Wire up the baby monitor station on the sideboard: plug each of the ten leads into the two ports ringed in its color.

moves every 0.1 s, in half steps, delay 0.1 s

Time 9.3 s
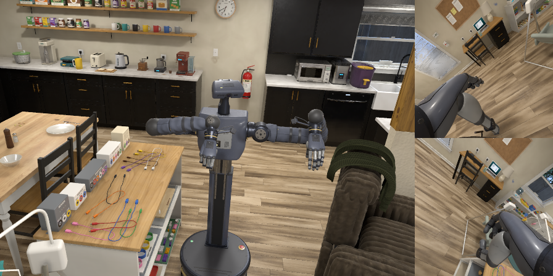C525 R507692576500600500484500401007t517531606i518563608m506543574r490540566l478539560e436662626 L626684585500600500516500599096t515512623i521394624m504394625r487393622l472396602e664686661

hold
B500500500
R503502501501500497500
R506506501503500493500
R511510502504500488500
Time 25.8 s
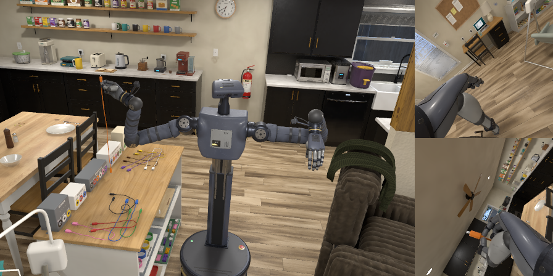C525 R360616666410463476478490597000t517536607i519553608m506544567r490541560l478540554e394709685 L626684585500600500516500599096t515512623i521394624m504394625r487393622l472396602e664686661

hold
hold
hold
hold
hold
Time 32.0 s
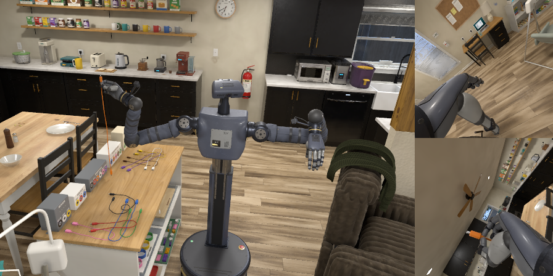C525 R360616666410463476478490597000t517536607i519553608m506544567r490541560l478540554e394709685 L626684585500600500516500599096t515512623i521394624m504394625r487393622l472396602e664686661

R523496549494520506500
R533496572489528509500m500500502r500500501e498504516
R540498589485536510500e499506517
R546500599483542511500e500506514
R551504603482544509500e502508513
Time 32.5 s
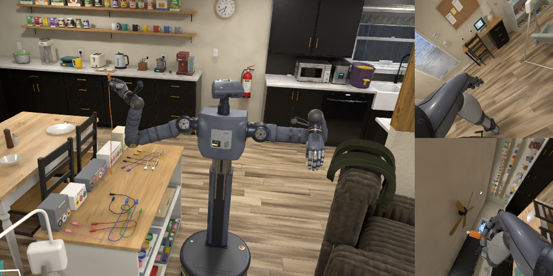C525 R368616684410456501502499600000t517536607i519553608m506544568r490541560l478540554e393710688 L626684585500600500516500599096t515512623i521394624m504394625r487393622l472396602e664686661

R554508601481542508500e501508512
R557510601480542506500t500504498m500500499e501504509
R557516601479544504500r500500499e502508506
R558520598476544504500i501496498m500500498l500500499e501506502
R561524596476542504500t501505498r500501498e501502502
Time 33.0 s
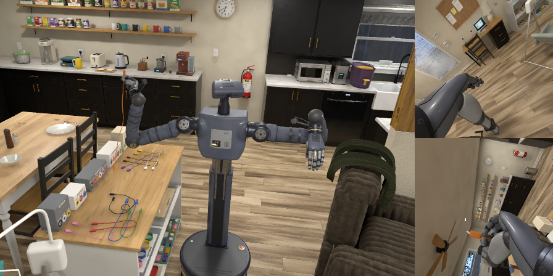C525 R383619713421455542539516590000t517536606i519553608m506544567r490541560l478540554e394712691 L626684585500600500516500599096t515512623i521394624m504394625r487393622l472396602e664686661

R563526595475542502500m500501498r500501498l500501498e501500504
R565528594473542499500r500501498e498496504
R565534591472540497500m500500498e498494501
R566538588470538498500e497494502
R566542586470538498500e497492502
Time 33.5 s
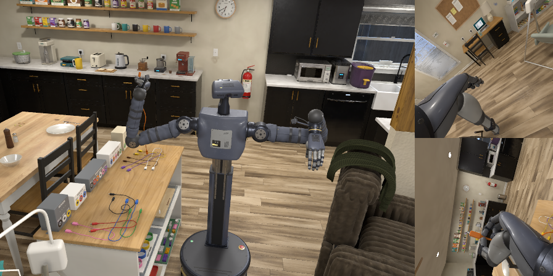C525 R401627739443470577568535564000t517536607i520553608m506544565r490542558l478541552e394712691 L626684585500600500516500599096t515512623i521394624m504394625r487393622l472396602e664686661

R566548581468538495500e497490502
R565552577468534492500e497490499
R562558572466532492500e497490502
R556568566465530490500
R547576560465526487500
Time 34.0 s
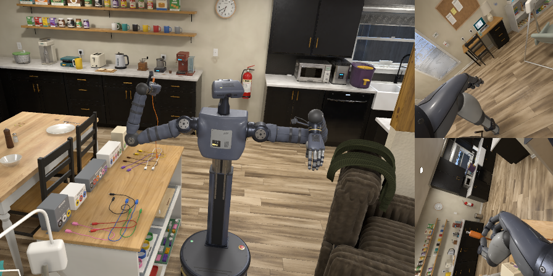C525 R419642761470499595586544527000t517536607i520553608m506544564r490542558l478541552e393710691 L626684585500600500516500599096t515512623i521394624m504394625r487393622l472396602e664686661

R532588548465520483500
R516596535462514479500
R494600521463506477500
R476600507466498474500
R460600490469490475500
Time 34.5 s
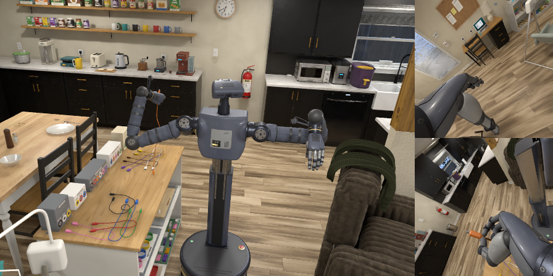C525 R424668771486534593595531503000t517536607i520553608m506544564r490542558l478541552e395713686 L626684585500600500516500599096t515512623i521394624m504394625r487393622l472396602e664686661

R451598480471484474500e531548449
R445596471473480474500t500504498m500500501
R445594467477478477500
R443592461478476478500
R442590456478474478500
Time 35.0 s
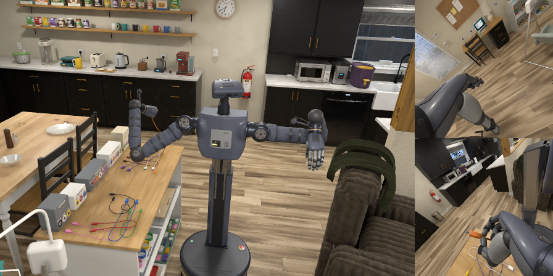C525 R410695763483558580598510514000t517536607i520552608m506544565r490542558l478541552e404725671 L626684585500600500516500599096t515512623i521394624m504394625r487393622l472396602e664686661

R443592454478474478500t501505498
R444592451480472480500t501504498i500497498r500500501l501499501
R443592449480470480500t501503499m500500501r500499501
R444590448481468482500m500500502r500499502l501499502
R443590447483466482500
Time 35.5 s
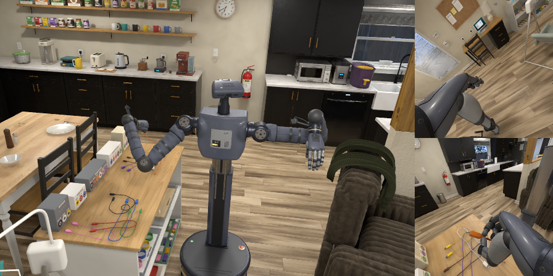C525 R395721750478575562592495539000t517536607i519553608m506544566r490542559l479540553e417733656 L626684585500600500516500599096t515512623i521394624m504394625r487393622l472396602e664686661

R444590444483466482500m500500502
R444590444485466484500
R445590445486466486500
R446590444487464487500
R446590444485464488500t501504498
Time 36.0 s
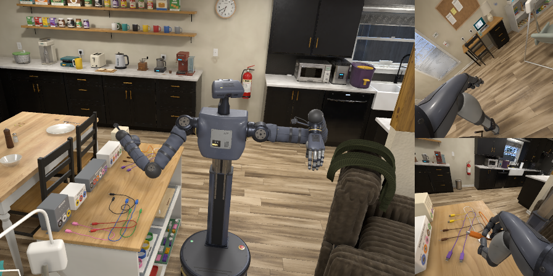C525 R380745734474586544574489566000t517536607i519553608m506544568r490541560l479540554e429737647 L626684585500600500516500599096t515512623i521394624m504394625r487393622l472396602e664686661

R448590446486464490500t501505498i501496498m500500499r500500499l500500499
R449588448487464492500m500500498l500501499
R451586448488466493500r500501498
R455584450489468495500m500500498l500501499
R459578453489470495500
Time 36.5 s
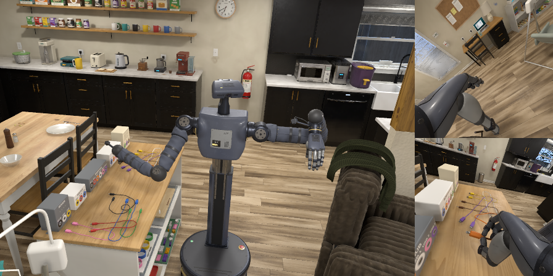C525 R366769719470592524548493587000t517537607i520553608m506544566r490542558l478541553e437741644 L626684585500600500516500599096t515512623i521394624m504394625r487393622l472396602e664686661

R462572458491472497500
R465564465492476498500
R467558472493480500500
R465546480493486500500
R465538490496490501500
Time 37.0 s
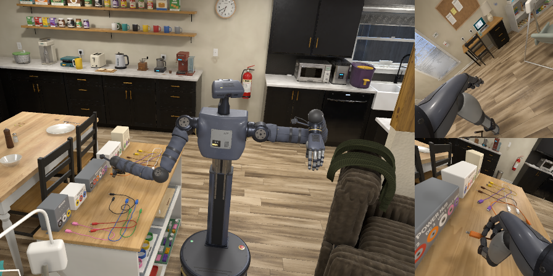C525 R357788708469594510528498596000t517537607i520553608m506544565r490542558l478541553e440744646 L626684585500600500516500599096t515512623i521394624m504394625r487393622l472396602e664686661

R467530498
R471524503t501503498
R481514503i500497498m500500501r500500501l501499501
R488508503m500500502r500499502
Rl501499502
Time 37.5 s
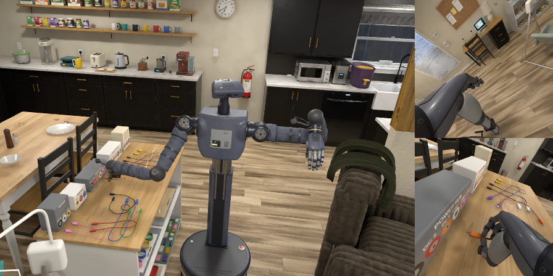C525 R349794708468595508525500597000t517536607i520553608m506544565r490542558l479541553e435745651 L626684585500600500516500599096t515512623i521394624m504394625r487393622l472396602e664686661

R497500499m500500502l500500501
hold
R500500500
hold
hold
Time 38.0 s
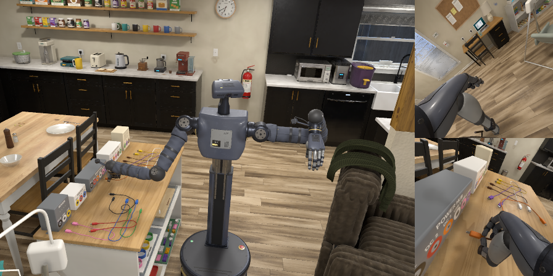C525 R349794708468594508525500597000t517536607i519553608m506544568r490541560l478540554e434745652 L626684585500600500516500599096t515512623i521394624m504394625r487393622l472396602e664686661

hold
hold
hold
hold
hold
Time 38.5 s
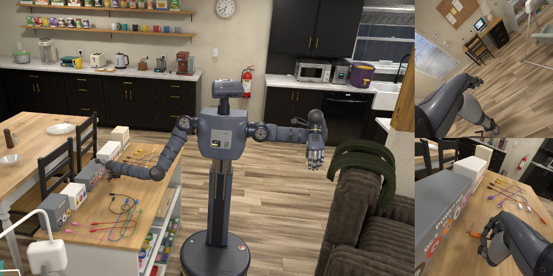C525 R349794708468594508525500597000t517536607i519553608m506544568r490541560l478540554e434745652 L626684585500600500516500599096t515512623i521394624m504394625r487393622l472396602e664686661

hold
hold
hold
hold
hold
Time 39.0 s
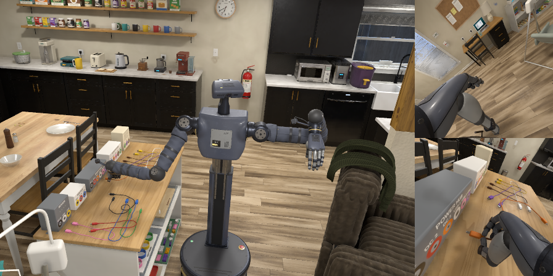C525 R349794708468594508525500597000t517536607i519553608m506544568r490541560l478540554e434745652 L626684585500600500516500599096t515512623i521394624m504394625r487393622l472396602e664686661

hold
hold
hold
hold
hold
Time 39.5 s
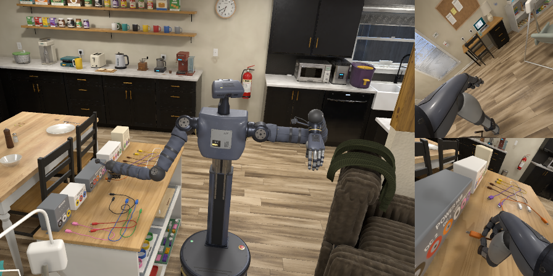C525 R349794708468594508525500597000t517536607i519553608m506544568r490541560l478540554e434745652 L626684585500600500516500599096t515512623i521394624m504394625r487393622l472396602e664686661

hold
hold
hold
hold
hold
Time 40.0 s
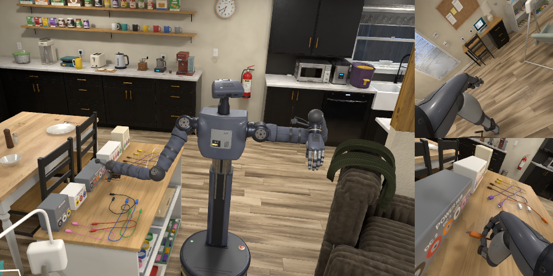C525 R349794708468594508525500597000t517536607i519553608m506544568r490541560l478540554e434745652 L626684585500600500516500599096t515512623i521394624m504394625r487393622l472396602e664686661

R491500501498502497500
R481502500497504492500
R472502502497506492500
R471502503497504492500
R474500505
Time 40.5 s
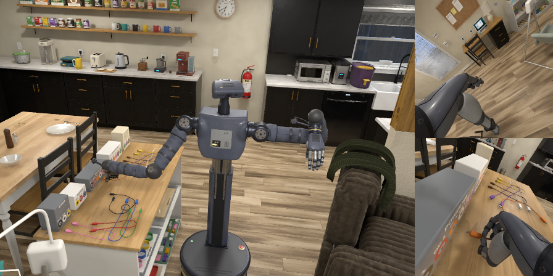C525 R345795708473596508528500596000t517536607i519553608m506544568r490541560l478540554e429743654 L626684585500600500516500599096t515512623i521394624m504394625r487393622l472396602e664686661

R483500504
hold
R497498499
hold
hold
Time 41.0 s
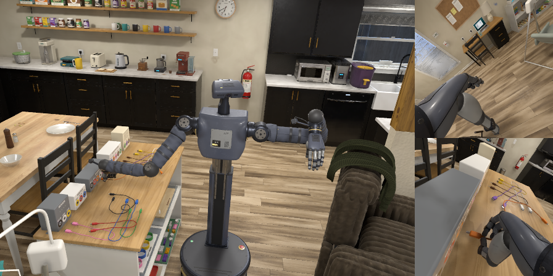C525 R342795708474596507528500596000t517536607i519553608m506544568r490541560l478540554e424742657 L626684585500600500516500599096t515512623i521394624m504394625r487393622l472396602e664686661

hold
hold
hold
hold
hold
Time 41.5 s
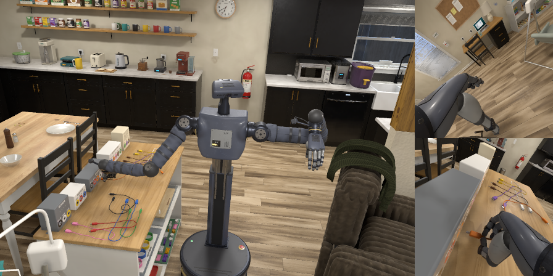C525 R342795708474596507528500596000t517536607i519553608m506544568r490541560l478540554e424742657 L626684585500600500516500599096t515512623i521394624m504394625r487393622l472396602e664686661

hold
hold
hold
hold
hold
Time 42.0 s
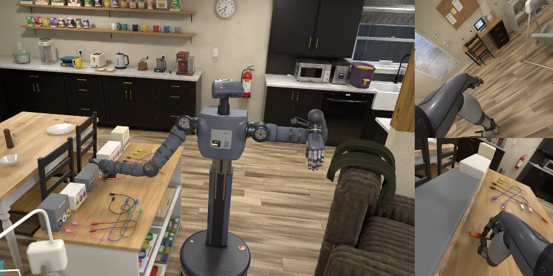C525 R342795708474596507528500596000t517536607i519553608m506544568r490541560l478540554e424742657 L626684585500600500516500599096t515512623i521394624m504394625r487393622l472396602e664686661

hold
R495500503502502499500
R491498504
R488498503
R488500503
R489500502
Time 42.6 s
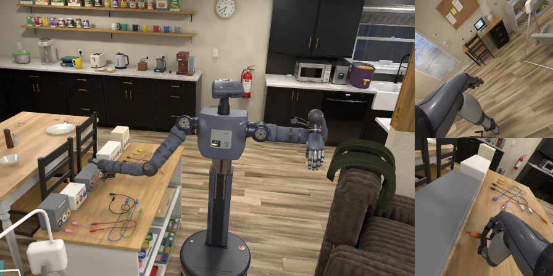C525 R340795709475596508529499596000t517536607i519553608m506544568r490541560l478540554e423741658 L626684585500600500516500599096t515512623i521394624m504394625r487393622l472396602e664686661

R494500502
R494500502
R494500502
R491500501
R491500501
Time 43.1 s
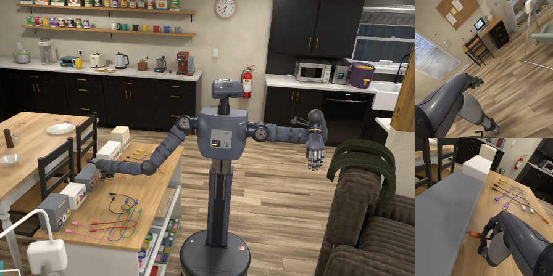C525 R338795709475596508529499596000t517536607i519553608m506544568r490541560l478540554e421740660 L626684585500600500516500599096t515512623i521394624m504394625r487393622l472396602e664686661

hold
hold
hold
Rt501504498i500496498
Rm500500499r500500499l500500499
Rt501505498i501495498m500500498r500501498
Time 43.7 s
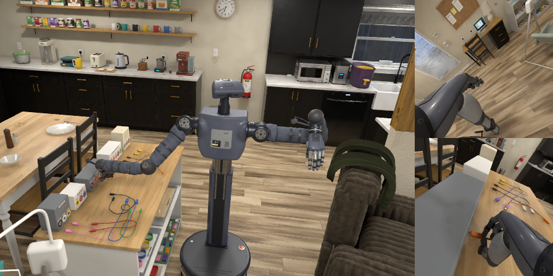C525 R337795709475596508529499596000t517537606i519553608m506544568r490541560l478540554e420740660 L626685585500600500516500599096t515512623i521394624m504394625r487393622l472396602e664686661

R494500502t502507496i502493496
R488498501t502510495i502490495m500501498l500501499
R486498500i501490494m500501498r499501498l500501498
R481498500t502510495m500501498
R478498503m500500498
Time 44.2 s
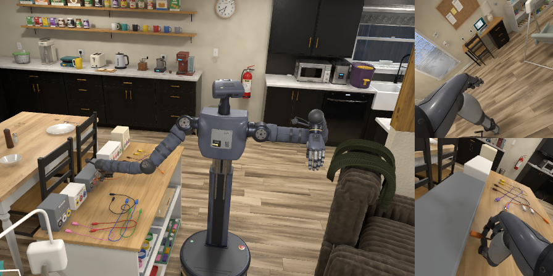C525 R337795709475597508529499596000t517537606i520553608m506545565r490543557l478541552e419740661 L627685585500600500516500599096t515512623i521394624m504394625r487393622l472396602e664686661

R473498503i500490494r500500499
R475500502
R471496503
R471496503
hold
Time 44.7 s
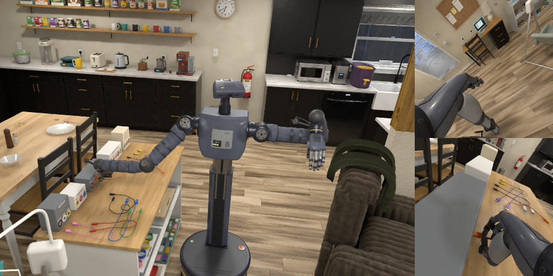C525 R335795709476597508529500596000t516539606i519554608m506545563r490543556l478541551e417739663 L627685585499600500516500599096t515512623i521394624m504394625r487393622l472396602e664686661

R479498504501498502500
R492500506
R501500504
R505500504
R506500501
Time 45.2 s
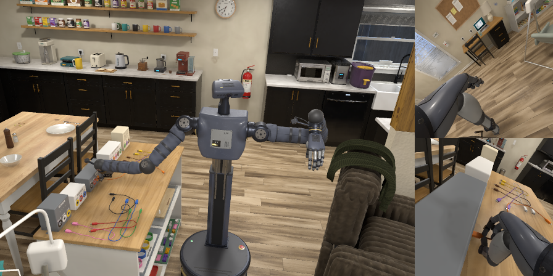C525 R335795709475596508528499596000t516538607i520553608m506545563r490543556l478541551e419739662 L626684585500600500516500599096t515512623i521394624m504394625r487393622l472396602e664686661

Rt502509495i501491495
Rt502508496i501492496
Rt501509495i501492495
Rt502511494i501491494
Rt501508496i499493495
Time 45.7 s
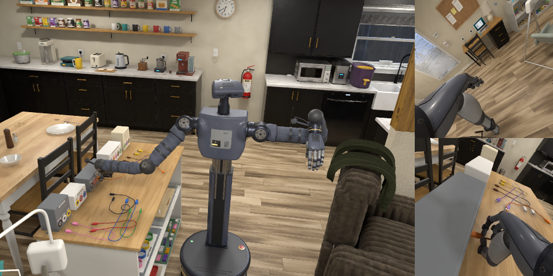C525 R336795710475597508528499596000t518537607i522552609m506545563r490543556l478541551e419740661 L626684585500600500516500599096t515512623i521394624m504394625r487393622l472396602e664686661

Rt501506497i499495496
R503500501t501507497i500494497
Rt501506497i500495497
R504500499i501494497
R506500498t501508496i501493496
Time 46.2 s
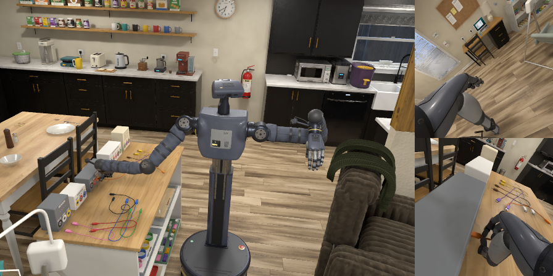C525 R336795710475597508528499596000t517537607i519552608m506545563r490543556l478541551e419740661 L626684585500600500516500599096t515512623i521394624m504394625r487393622l472396602e664686661

Rt501509495i501492495
R502500499t501510495
R494500499t501511494i502491494
R488500501
R486500500
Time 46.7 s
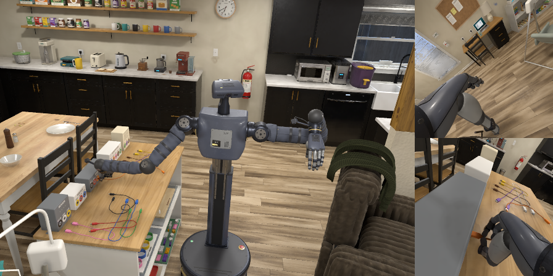C525 R336795710475597508529499596000t517537607i519552608m506545563r490543556l478541551e419740661 L626685585500600500516500599096t515512623i521394624m504394625r487393622l472396602e664686661

R481500500t502511494i502490494
R478500500
R474498500
R471498503
R469500504
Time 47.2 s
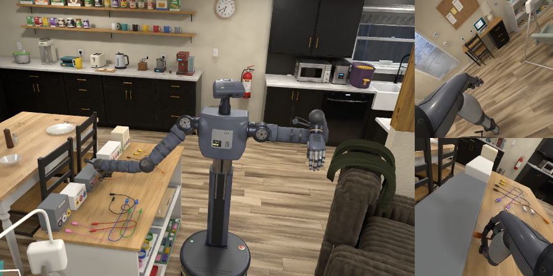C525 R335794709476597508529499596000t515539607i519554609m506545563r490543556l478541551e417739663 L627685585499600500516500599096t515512623i521394624m504394625r487393622l472396602e664686661

R469500504
R476500504
R492502506
R501502504
R506502501
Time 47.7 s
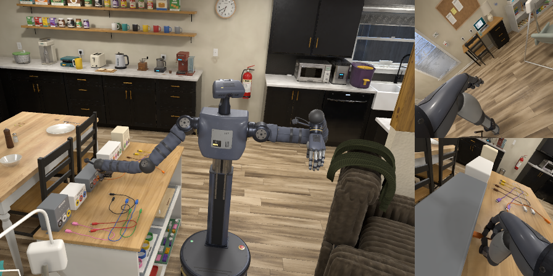C525 R335795709475596508529499596000t515538607i519553608m506545563r490543556l478541551e418739663 L627685585500600500516500599096t515512623i521394624m504394625r487393622l472396602e664686661

R507502500
hold
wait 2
R504500499
R507500500
hold
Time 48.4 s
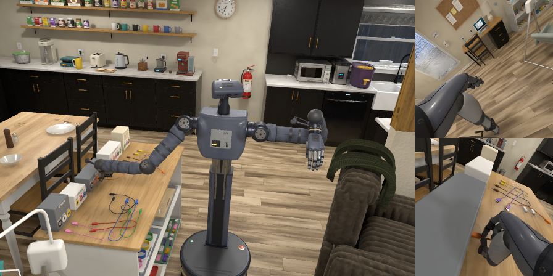C525 R336795710475596508528499596000t517537607i519552608m506545563r490543556l478541551e419740661 L626684585500600500516500599096t515512623i521394624m504394625r487393622l472396602e664686661

R506500498
R501498497
R496498498
R493496500
R489496502t502509495i502493495
R488498503i502492495
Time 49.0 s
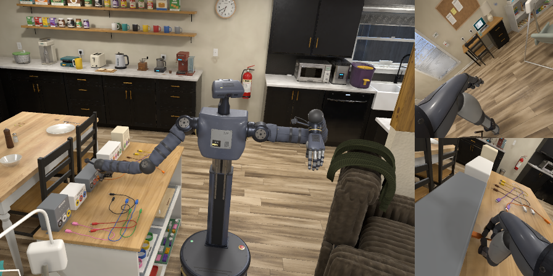C525 R336795709476597508529499596000t516537607i519552608m506545563r490543556l478541551e419740662 L626685585500600500516500599096t515512623i521394624m504394625r487393622l472396602e664686661

R485500503t503510494i501490494
R475500502t501512493i498489493
R472502502
R474502500t503511494
R471502500
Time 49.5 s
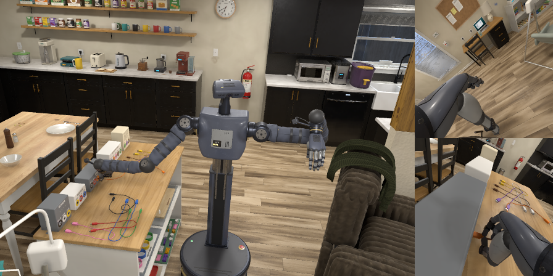C525 R335795709476597508529499596000t515538607i519553608m506545563r490543556l478541551e417739663 L627685585500600500516500599096t515512623i521394624m504394625r487393622l472396602e664686661

R468500499
R466498499
R465498502
R466496503
R467498508
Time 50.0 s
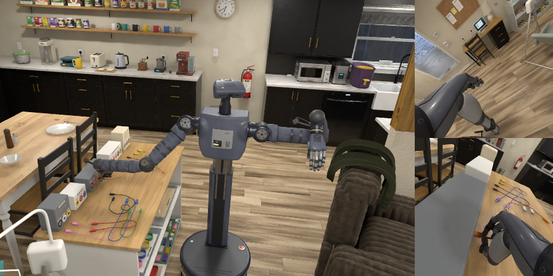C525 R335794709476597508530499596000t515540607i518555609m506545563r490543556l478541551e416738664 L628685585499600500516500599096t515512623i521394624m504394625r487393622l472396602e664686661

R468498509
R468500509
R467502508
hold
R470502505
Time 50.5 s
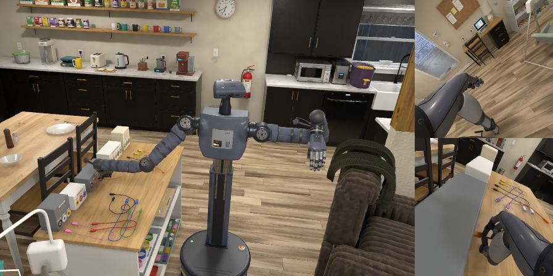C525 R335794709476597508529500596000t515540606i518556609m506545563r490543556l478541551e416738664 L628685585499600500516500599096t515512623i521394624m504394625r487393622l472396602e664686661

R483504507
R500504507e509504485
R504504507
R507504503
hold
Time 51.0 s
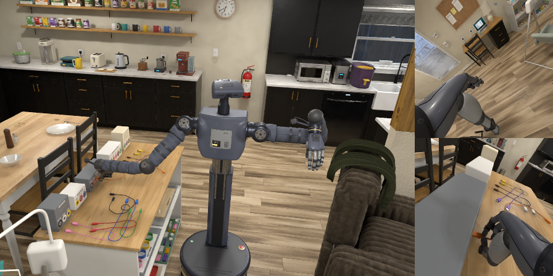C525 R335795709475596508528500596000t516538607i519553609m506545563r490543556l478541551e419739661 L626684585500600500516500599096t515512623i521394624m504394625r487393622l472396602e664686661

hold
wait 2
R506502501
R508502502
hold
R506500501
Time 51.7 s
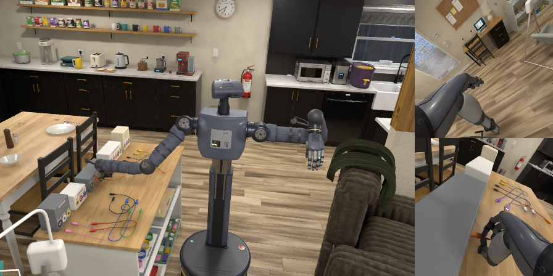C525 R336795709475596508528499596000t517537607i519553609m506545563r490543556l478541551e419740661 L626684585500600500516500599096t515512623i521394624m504394625r487393622l472396602e664686661

R500498500
R494496499
R489494502
R487494506t502510494i502490493
R486498507t503511493i502489492
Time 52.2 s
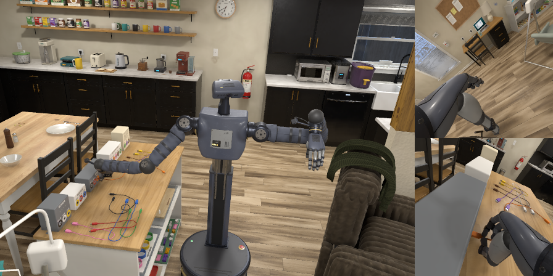C525 R336794709476597508528499596000t516537607i519553609m506545563r490543556l478541551e418739661 L626685585500600500516500599096t515512623i521394624m504394625r487393622l472396602e664686661

R484504505
R482506505t504511494
R478508503
R474508500
R470506498
